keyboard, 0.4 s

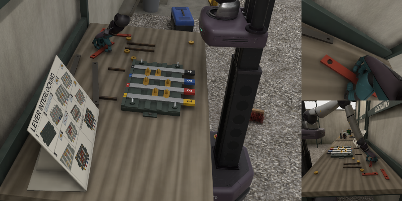R -210 955 1691, 0 100 0, -88 0 48, 20, tips 17 23 107, 17 71 107, 6 44 74, -10 40 66, -22 39 60. Base. Camera 951, 3 60 80, 100 -5 0

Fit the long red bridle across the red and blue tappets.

> x7 thumb 1 5 1 index 1 -5 0
